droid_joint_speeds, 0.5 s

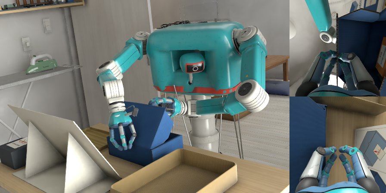R joints 76 14 -57 52 67 -66 99, 626 6 77, 29 32 -90, 63 -77 -7, 14, tips 0 -14 124, 13 0 123, 0 14 123, -12 0 122. L joints 58 29 -95 115 -59 -88 147, 441 15 172, 89 -35 31, -3 -71 -71, 3, tips 0 6 122, 10 0 123, 0 -10 122, -7 0 123. Torso joints 389. Base. Camera 1584 817 584, -78 -57 -26, -56 82 -12

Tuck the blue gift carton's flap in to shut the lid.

[0.00, 0.00, 0.00, 0.00, 0.00, 0.00, 0.00, 0.89, 0.000, 0.000, 0.000, 0.000, 0.000, 0.000, 0.000, 0.000, 0.000, -0.002, 0.000, 0.000, -0.02, -0.04, 0.01, -0.06, 0.00, 0.02, 0.02, 0.92, 0.000, 0.025, 0.010, 0.037, -0.004, 0.015, 0.002, -0.035, 0.012, -0.040, 0.000, 0.019, 0.000, 0.000, 0.000, 0.000]
